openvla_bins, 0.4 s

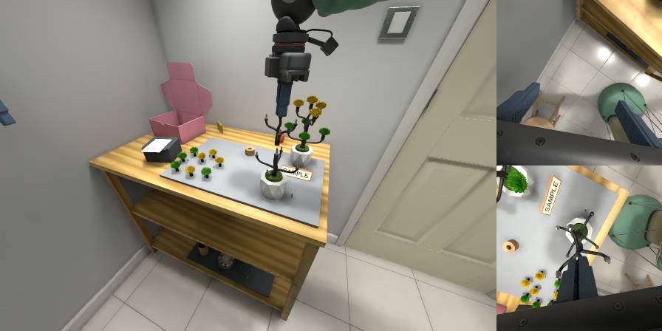R 83 -136 420, -1 82 57, 25 55 -80, 3. L -623 -108 392, 0 82 57, 100 1 -1, 110. Base. Head 1 35. Camera 421, 0 -82 -57

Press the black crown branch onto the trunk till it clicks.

129 137 134 129 128 128 0 128 128 128 128 128 128 255 128 128 128 128 128
